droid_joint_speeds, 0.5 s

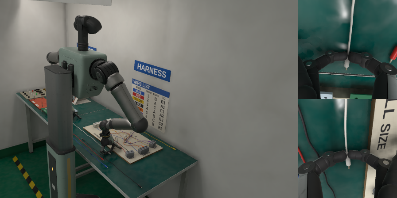R joints 21 39 -95 113 -30 -71 123, 186 -109 2, 15 -1 -99, 99 0 15, 0, tips 0 -10 128, 23 95 135, 0 8 131, -23 95 136. L joints 21 83 -91 96 -19 -12 95, 197 529 -1, 2 0 -100, -100 -1 -2, 0, tips 0 10 128, 23 -98 133, 0 -7 129, -23 -99 132. Torso joints 927. Base. Camera -666 -1316 977, 67 66 -34, 72 -68 9

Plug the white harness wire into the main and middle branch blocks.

[0.00, 0.00, 0.00, 0.00, 0.00, 0.00, 0.00, 1.00, 0.000, 0.000, 0.000, 0.000, 0.000, 0.000, 0.000, 0.000, 0.000, 0.000, 0.000, 0.000, 0.00, 0.00, 0.00, 0.00, 0.00, 0.00, 0.00, 1.00, 0.000, 0.000, 0.000, 0.000, 0.008, 0.005, 0.000, 0.005, -0.001, 0.000, 0.010, 0.008, 0.000, 0.000, 0.000, 0.000]
